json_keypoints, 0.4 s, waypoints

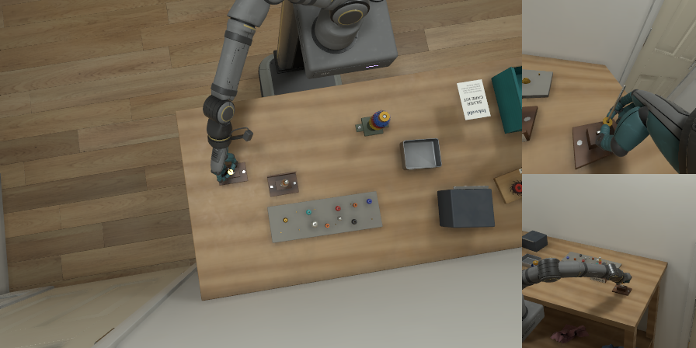R 459 -395 47, 33 31 -89, 72 -69 3, 5, tips 15 26 90, 15 51 92, 5 37 57. Base. Camera 579 -324 1011, -11 2 -99, 16 99 0
{"arm": {"points": [419.0, -432.6, 154.0, 449.6, -386.3, 46.8, 467.6, -403.5, 47.5], "thumb": [14.5, 26.1, 90.1], "index": [15.4, 50.6, 91.5], "middle": [5.1, 36.6, 56.9]}, "base": [0.0, 0.0, 0.000]}

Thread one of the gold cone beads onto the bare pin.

{"arm": {"points": [418.5, -432.8, 140.7, 448.5, -386.1, 33.5, 467.8, -404.4, 34.2], "thumb": [14.6, 25.0, 90.2], "index": [15.4, 51.7, 91.5], "middle": [5.1, 36.6, 56.2]}, "base": [0.1, 0.2, 0.000]}
